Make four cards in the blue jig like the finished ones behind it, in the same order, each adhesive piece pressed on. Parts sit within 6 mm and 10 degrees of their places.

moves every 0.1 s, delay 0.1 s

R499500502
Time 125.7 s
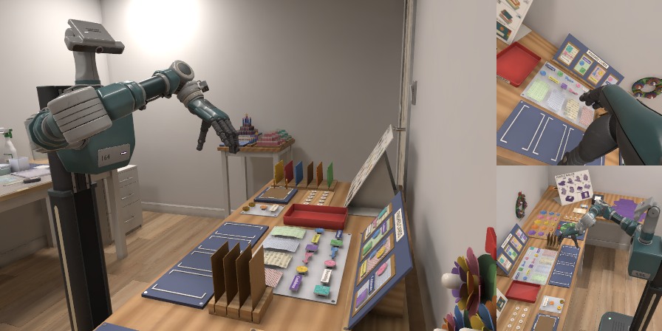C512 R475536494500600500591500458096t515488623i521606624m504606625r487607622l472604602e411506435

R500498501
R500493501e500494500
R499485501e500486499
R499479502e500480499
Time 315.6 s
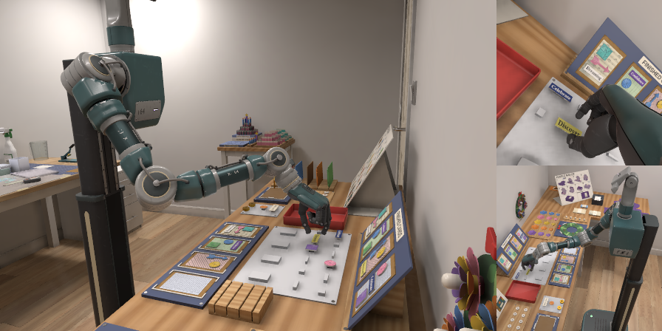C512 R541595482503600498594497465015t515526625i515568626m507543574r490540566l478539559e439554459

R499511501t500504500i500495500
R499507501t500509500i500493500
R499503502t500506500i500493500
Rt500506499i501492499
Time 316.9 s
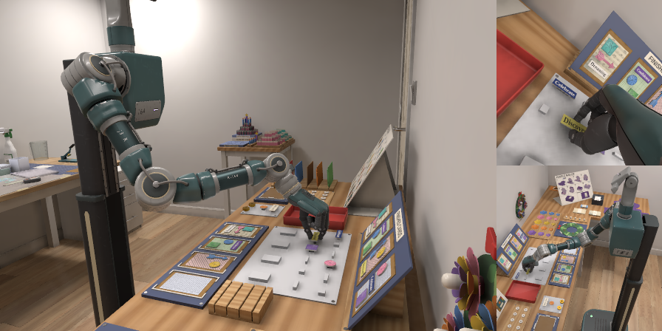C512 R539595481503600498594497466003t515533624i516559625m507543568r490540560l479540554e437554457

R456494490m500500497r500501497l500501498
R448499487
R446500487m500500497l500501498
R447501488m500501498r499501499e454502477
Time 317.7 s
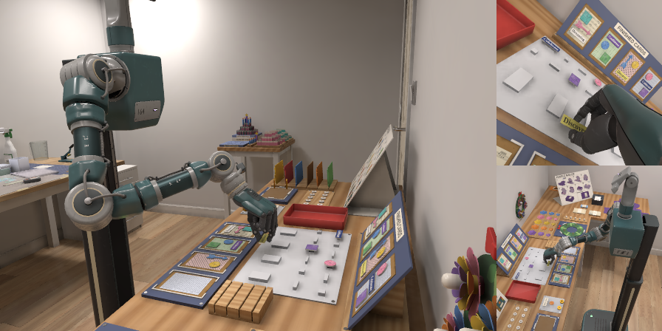C512 R498593469503600499594497465004t515533624i516559625m507545563r490542557l478541551e398556437

R447500488e450481479
R446501488e450476479
R447501488e451470479
R451501489e455465480
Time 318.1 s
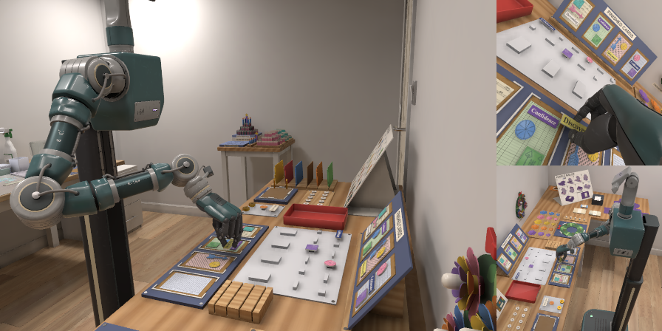C512 R473594462503600499594497465004t515533624i516559625m507545562r490542556l478542550e377546427

R457502491e462465483
R472509494e476478491
R487515498e489492499
R496511500t502510497r500501500e496499501
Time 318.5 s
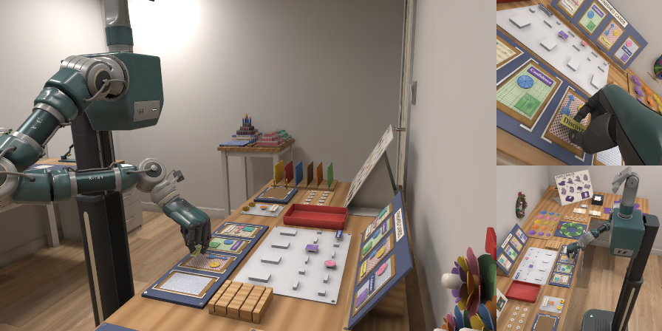C512 R460597458503600499594497465004t515533624i516559625m507545562r490542556l478542550e366537423

R499504501e499499500
Re500499499
hold
hold
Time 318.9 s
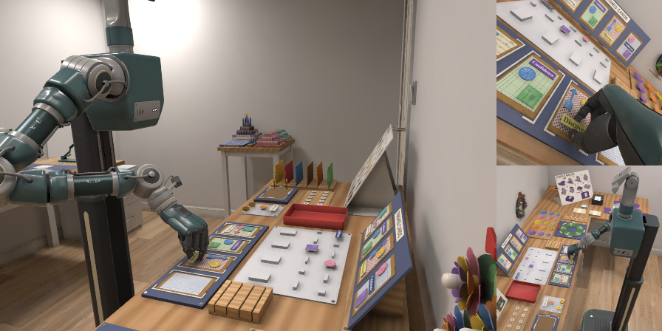C512 R460598458503600499594497465004t515533624i516560626m507545562r490543556l478542550e365537423

hold
R501500501
hold
hold
hold
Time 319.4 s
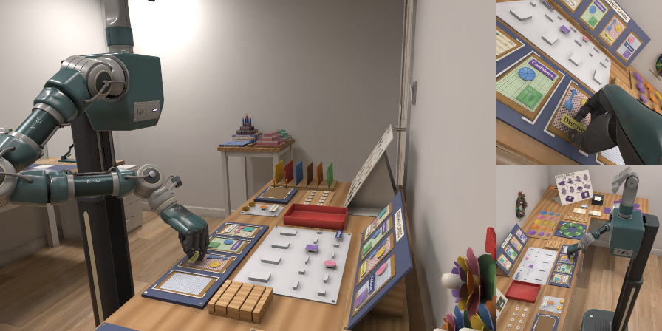C512 R460598458503600499594497465004t515533624i516560626m507545562r490543556l478542550e366537423

Rt501505499i500496499
Rt500499500i500499500
Ri500501500
Rt500498500i500501500
R500500501t500498500i500502500
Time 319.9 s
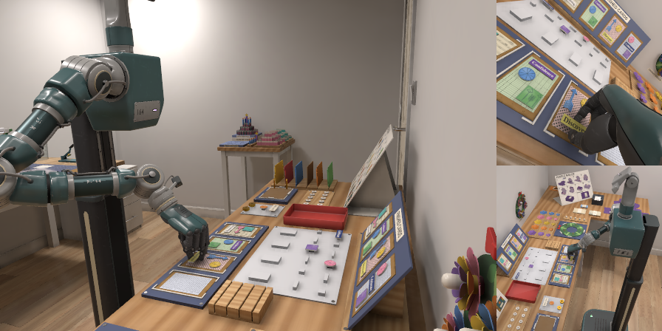C512 R460598458503600499594497465007t515532624i516561626m507545562r490543556l478542550e366537423

Rt500497500i500503500
Rt500496500i500504500
Rt500496500
Rt500496500
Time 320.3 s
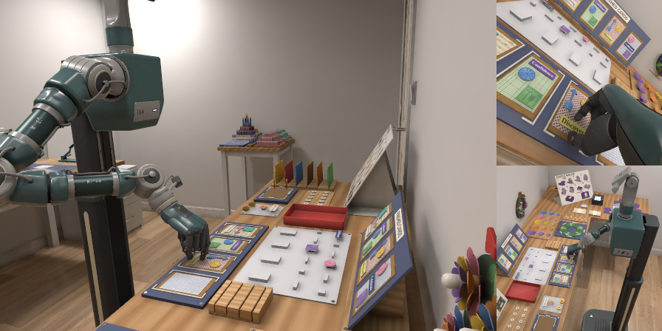C512 R460598458503600499594497465012t515529624i516565626m507545562r490543556l478542550e366537423

hold
R500498501
R499495501
R497493502500501502500t500501500m500499503r500498502l500499502
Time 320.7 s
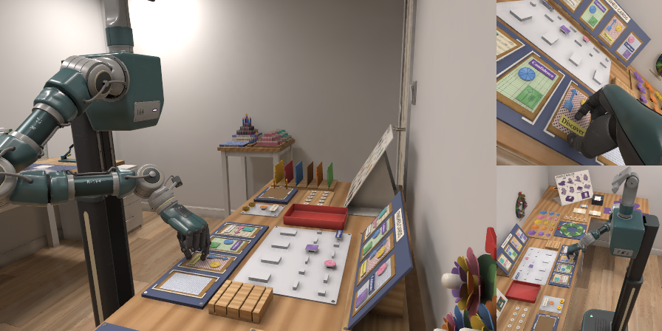C512 R460597458503600499594497465014t515526624i516566626m507545562r490543556l478542550e366537423

R493494503503500507500i499500499m500498507r500497504l500499503
R492496503504500510500m500498507r500498507l501498506
R492499502503500509500t500501500i499500500m500498505l501499503
R494503503502500506500m499499503r500500504
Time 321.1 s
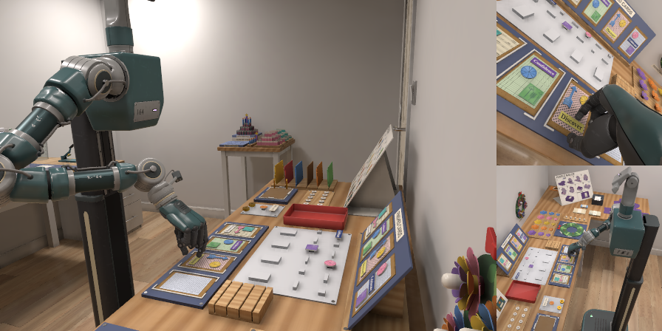C512 R456596459491600503593509465012t515527624i515566625m507543570r490540562l478540556e368536421

R497507502501500503500l500500502
R499507502m500500502r500500502
R499504501r500500502
Rm500501502l500500502
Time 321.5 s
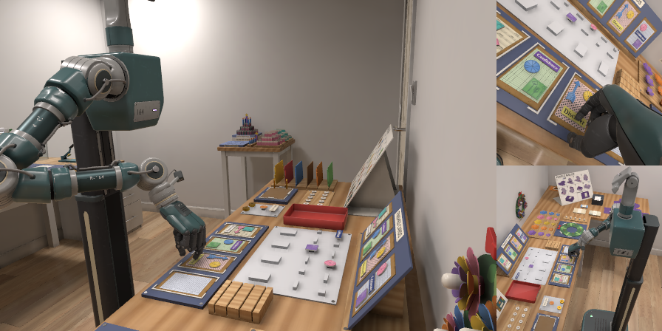C512 R456597459489599503593511465011t515528624i515565625m507542572r490540565l478540558e368536421

Ri500501500
hold
Ri500502500m500501501l501499501
Ri500502501
R499502502t500494500i500509501
R499499502t500492500i500513501
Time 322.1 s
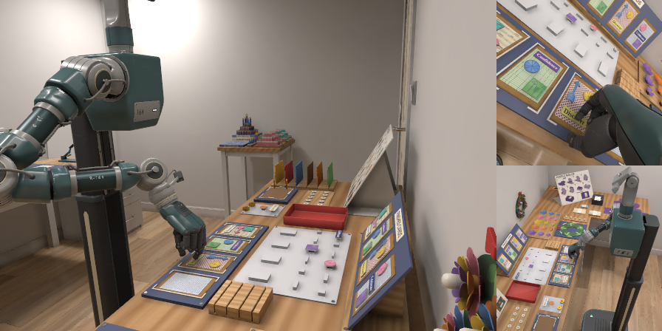C512 R456597459489599503593511465013t515526624i515566625m507543574r490540566l479539560e368536421

R502492501t500493500i500514500
R507482499i500511500
R520481497500500499500i500501500
R536491494i500496500
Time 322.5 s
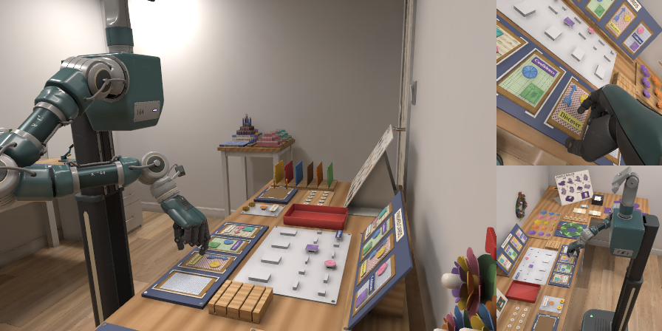C512 R459591458489599504593511465027t515520624i515580625m506543574r490540566l479539560e372537420

R548499491499500498500i500495500e536519505
R552501491499500497500
R551501491499500497500
R550501492499500498500
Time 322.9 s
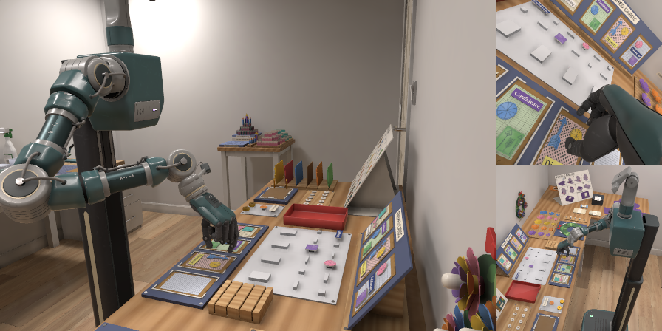C512 R484592455492600503593508465025t515519624i515575625m506543574r490540566l479539560e388545424

R550501491498500497500
R550501491
R550501491499500497500
R550501492499500497500
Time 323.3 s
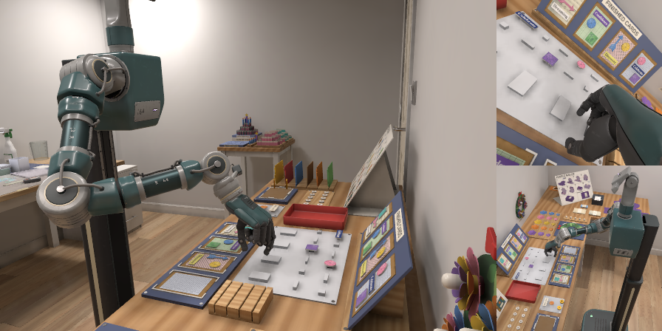C512 R504592452495600501594505465025t515519624i515575625m506543574r490540566l479539560e406550429

R550501491499500497500
R550501491498500497500
R550501491498500497500
R550501491499500497500e541491512
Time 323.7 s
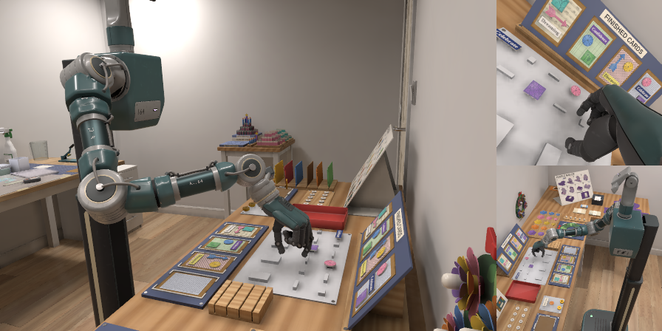C512 R526593448498600500594502466025t515519624i515575625m506543574r490540566l479539560e423549436

R545501492499500497500e537490511
R535501494499501497500e530491510
R521500497499501498500
R508499499
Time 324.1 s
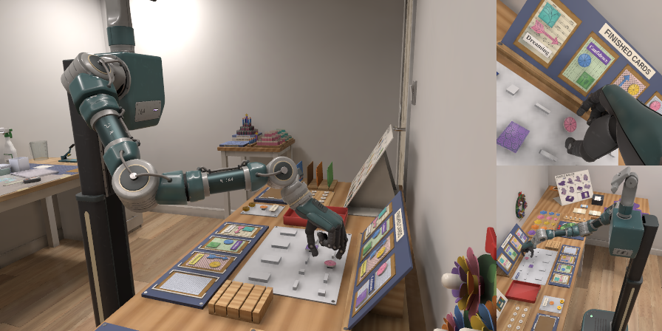C512 R543594446501600499594499465025t515519624i515575625m506543574r490540566l479539560e436545440

hold
hold
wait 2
R499500501
hold
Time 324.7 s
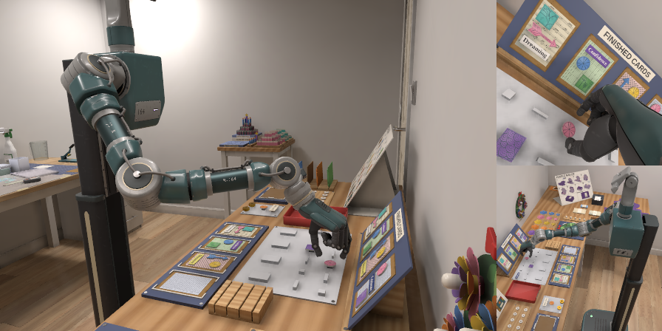C512 R543594446502600499594498465025t515519624i515575625m506543574r490540566l479539560e437546441

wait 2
R499505501
R499510501
R499512502
R500510502t500502500i500498500
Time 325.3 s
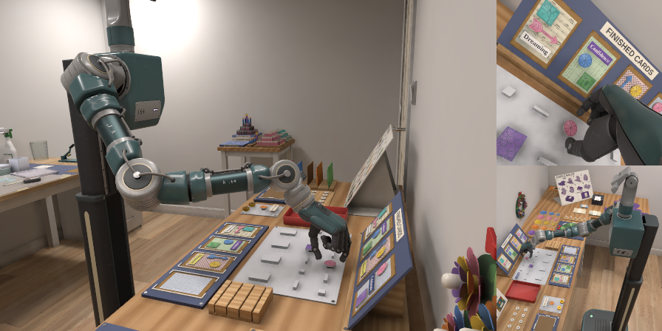C512 R543597446501600499594498465025t515519624i515575625m506543574r490540566l479539560e436546442

R499507501t500508500i500492500
R499503500t500506500i500493500
Rt500505499i500495499m500500499r500500499l500500499
Rt501508498i501492498m500500497r500500497l500500497
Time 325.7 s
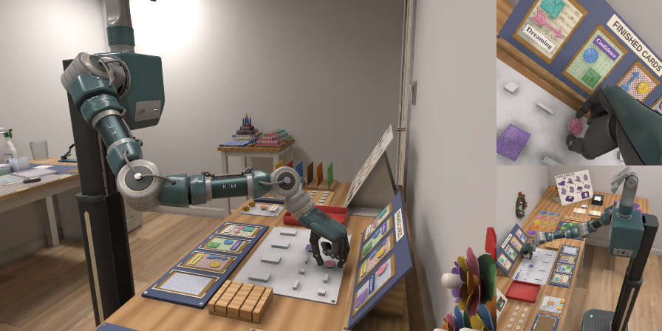C512 R543600446502600499594498465016t515525624i515568625m506543574r490540566l479539560e436547442

R500499501m500500497l501500497
Rt500507499m500500497r500500497
Rm500500497r500500497l501501497
Rm500500497
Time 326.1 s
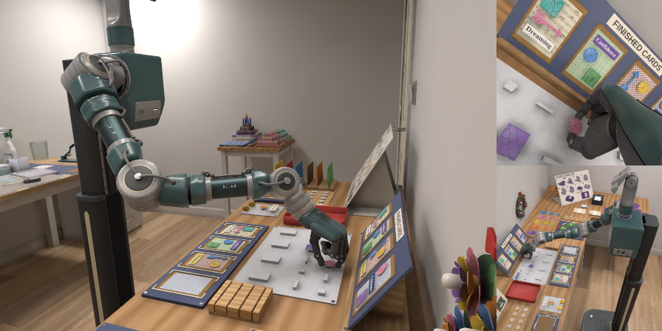C512 R543600446501600499594498465013t515527624i516566625m507544570r490540562l479539556e436547442

Rm500500497r500500497l500500498
R500498502t501507499i501494499m500500497r500500497l500500498
hold
R499499501i500493499m500500497r500501498l500501498
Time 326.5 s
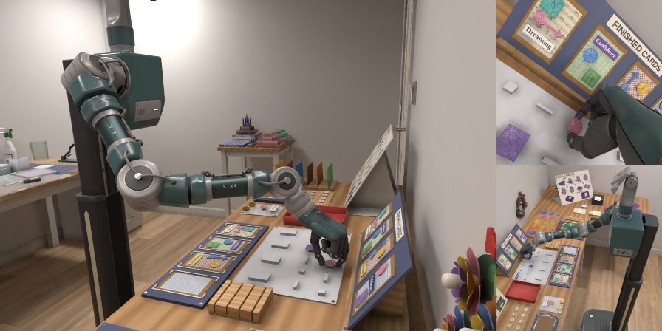C512 R543599446502600499594498465012t515527624i516566625m507544566r490540559l479540553e437547442

hold
Rt500508498i500492498m500501498r499501499l500501499
R500498501
R500497501t500505499i501494499r500502499l500501500
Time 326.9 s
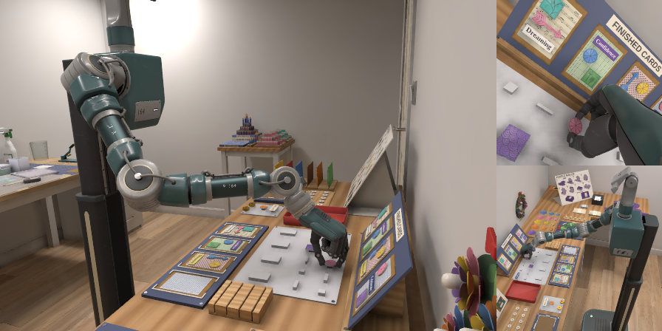C512 R543599446502600499594498465013t515527624i515566625m507544563r490541557l479541552e436547442

R498491501t501504499i501496499m500500502r500501501l500500501
R494483501m500500503r500500502l500500502
R483483499t500504499m500500503
R467490497m500500502r500500502l501499502
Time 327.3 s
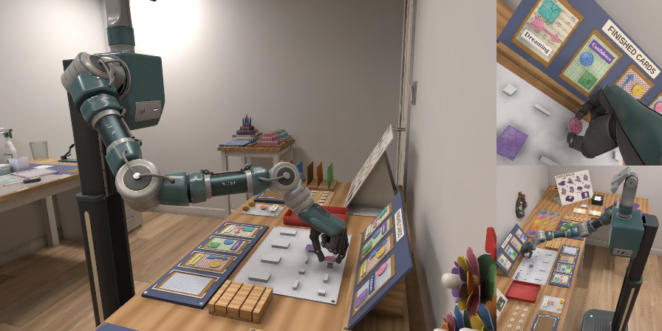C512 R541594446502600499594498465013t516527624i515566625m507544565r490542559l478541553e434547439

R454497495
R449499494
R449500494t500506499i500494499
R449501494t501507499i501493499r500500499l500501499e453495480
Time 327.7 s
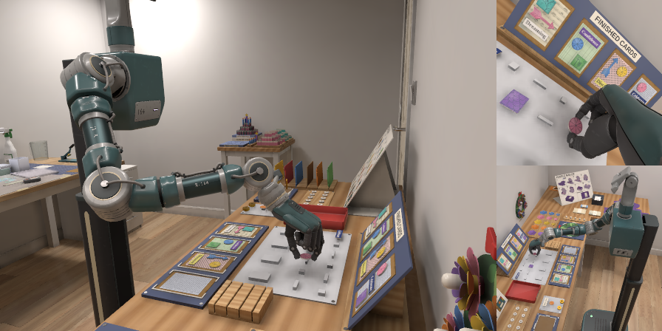C512 R522593442502600499594498465013t515527624i515566625m507544567r490542560l479540554e414549431

R449500494i501492498m500500499r500500498l500501498
R449500494t500508498i501491498m500500498r500501497
R450500494t500508498m500500497l500501498
R450500495i501492498m500501498r500501498
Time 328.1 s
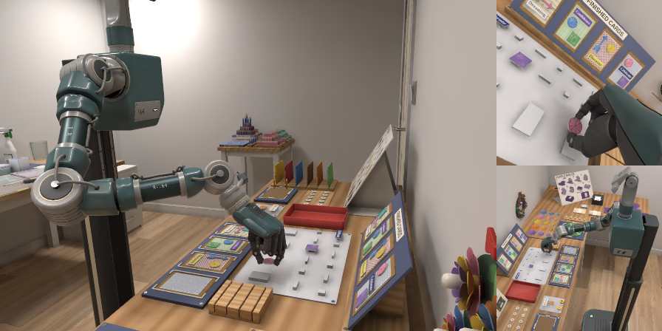C512 R497593437502600499594498465013t515527624i515566625m507544565r490542557l478541552e393544422

R449500495m500501498
R449501494
R451501493e459462484
R456502494t500507498i501493498
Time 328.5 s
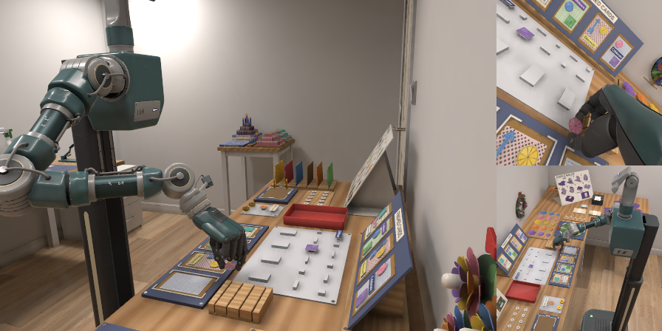C512 R475594433502600499593498465013t515527624i515566625m507545563r490543556l478542551e374531415

R467506497t501504499i501496499m500499501r500500501
R483512500i501497499m500499503r500499502l501499502
R494512500m500499504r500499503
R499507501t500504499l500499502
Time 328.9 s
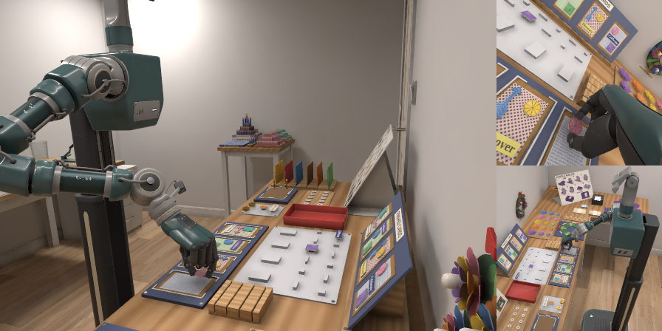C512 R466598432502600499593498465013t515527624i515566625m507544566r490542559l479541553e367526414

hold
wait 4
R500500500
hold
hold
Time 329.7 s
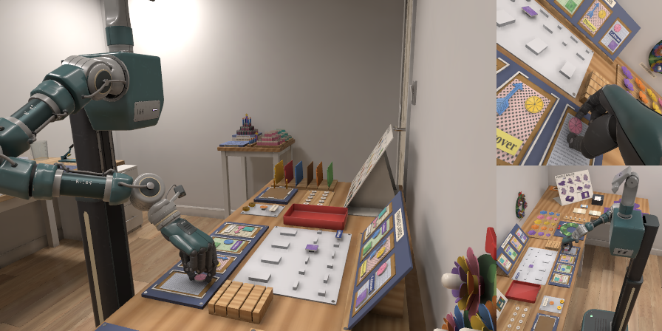C512 R466598432501600499593498465013t515527624i516566625m507544567r490542560l478541554e367526414

hold
Rt500502500i500498500
Rt500499500i500499500
Ri500501500
Rt500498500i500502500
Rt500497500i500502500
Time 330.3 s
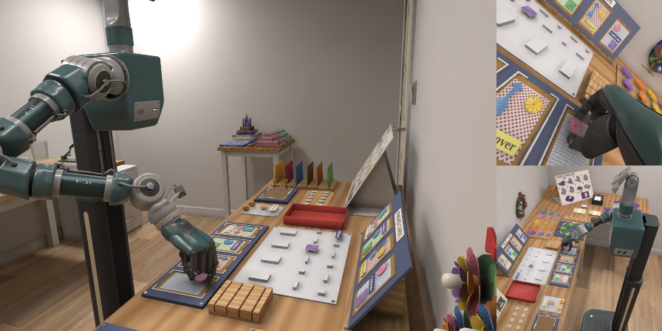C512 R466598432501600499593498465015t515526624i515568625m507544567r490542560l478541554e367526414

Ri500502500
Rt500497500
hold
R499498501t500498500
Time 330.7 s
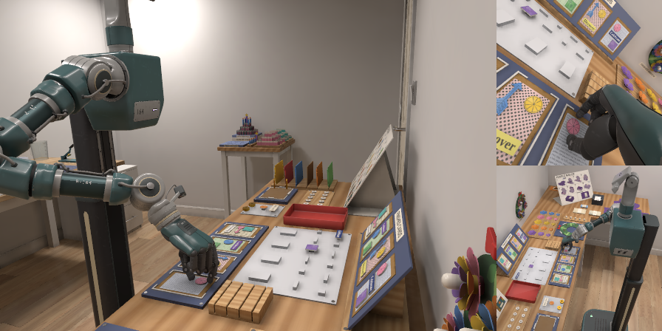C512 R466598432501600499593498465018t515524624i515570625m507544567r490542560l478541554e367526414

R498495502t500498500
R496493503501499502500m500500502r500499502l500500501
R491493504503499506500i500501500m500500504r500498503l500500502
R489496504503500509500m500500505r500498503
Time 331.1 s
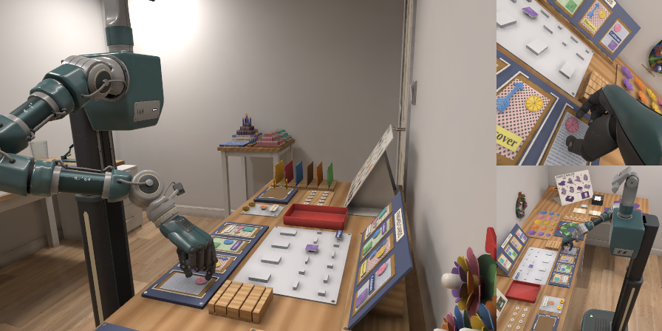C512 R464596432497600501594503465020t515522624i515570625m507544569r490541561l478541555e368522412

R490499504503500508500m499500504r500499503l500500502
R492502504503500506500i500501500m499500503
R496506503r500501503l501499503
R499506502
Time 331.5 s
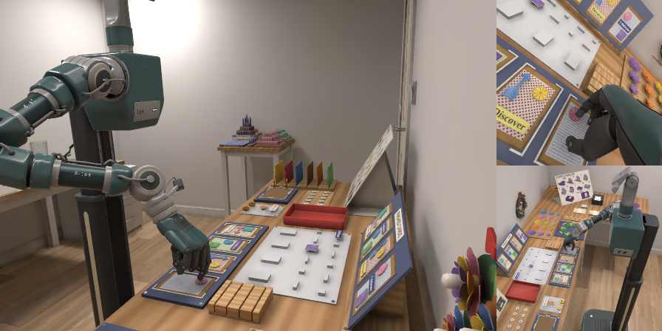C512 R461597433489599504593512465020t515522624i515571625m506544573r490540565l479540558e369521411

R499504501m500500501
hold
hold
R499501501i500500501
R500496502t500504500i500497500m500500499r500500499
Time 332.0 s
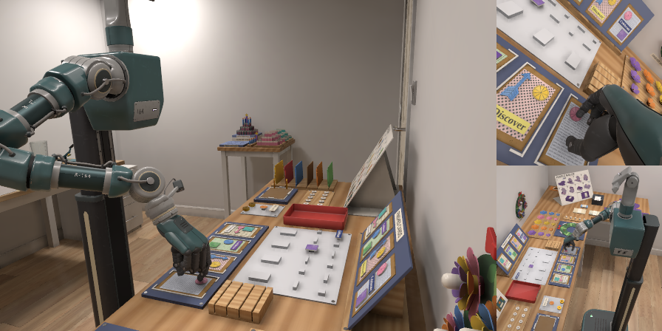C512 R461597433489599504593512465020t515522624i515571625m506543574r490540566l479540559e369521411

R504487504t501508499i501493499m500500497r500500497l500500497
R511479507499500500500t501509499i501492498
R525485514499500499500t500507499i500494499m500500497r500500497
R539495521499500498500t499497501i499503501m500500503r499500502l500499503
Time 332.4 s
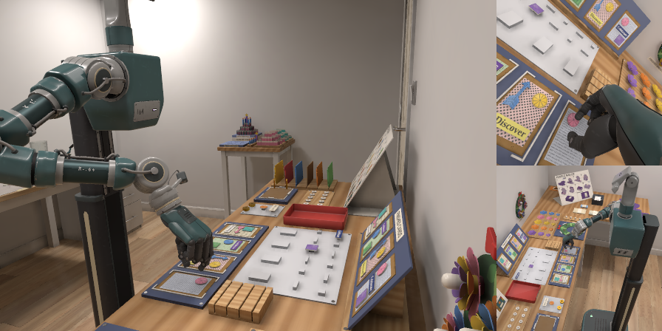C512 R466591436489599504593512465007t516531623i516563624m506543571r491540563l479540556e373525412

R547500525499500498500m500500502l500499503
R548501526499500498500i499504501m500500502r500500502l500500502
R547501525499500498500m500500502r500500501l500500501
R546501525499500498500
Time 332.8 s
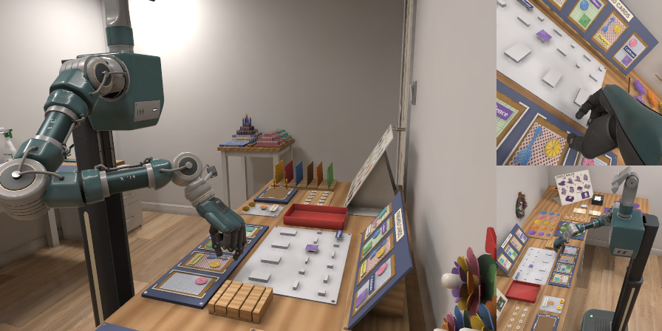C512 R489591449492600502593508465015t515526624i515568625m506543574r490540566l478539559e391544422

R545501525499500498500t500499500
R545501525499500498500
R546501525499500497500
R546500525499500497500e544508522
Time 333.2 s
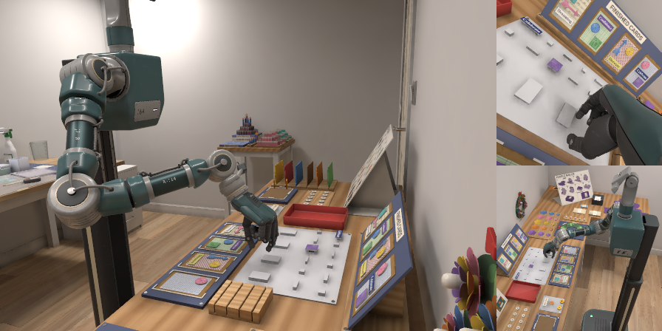C512 R509592460495600501594505465015t515525624i515568625m506543574r490540566l478539560e410552433

R546500525499500497500e543504522
R546501525
R546501525499500498500
R546500525499500497500
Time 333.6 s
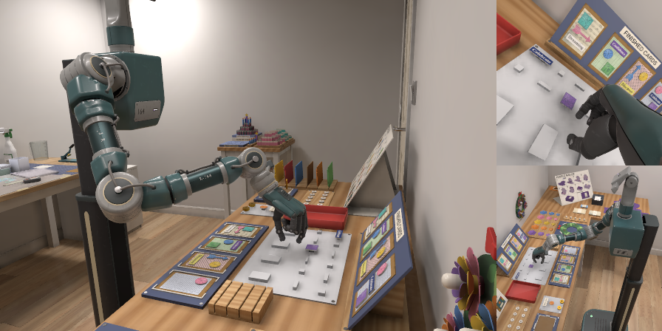C512 R526593470497600500594503465015t515525624i515568625m506543574r490540566l478539560e428553445

R545501525499500497500
R545501524499500497500
R545501524
R544500524499500498500
